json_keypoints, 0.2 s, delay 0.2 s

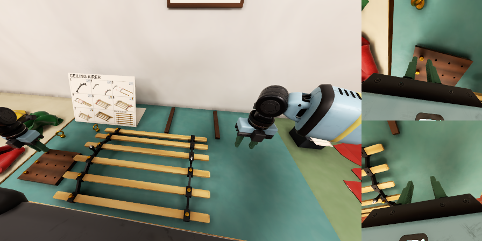R 486 -201 158, 0 0 -100, 1 -100 0, 44. L 400 718 58, 1 -1 -100, 3 -100 1, 24. Base. Head 8 44. Camera 174 11 561, 71 10 -69, 14 -99 0
{"right": {"points": [486.8, -201.6, 277.5, 486.1, -169.0, 157.7, 486.6, -233.5, 157.4]}, "left": {"points": [398.6, 718.8, 177.7, 400.7, 695.8, 57.9, 399.1, 739.8, 57.5]}, "base": [0.0, 0.0, 0.000], "head": [0.139, 0.767]}

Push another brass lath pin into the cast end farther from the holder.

{"right": {"points": [486.9, -201.4, 277.5, 486.1, -168.9, 157.6, 486.5, -233.4, 157.5]}, "left": {"points": [398.6, 719.1, 159.2, 400.7, 696.1, 39.4, 399.1, 740.2, 39.0]}, "head": [0.142, 0.765]}
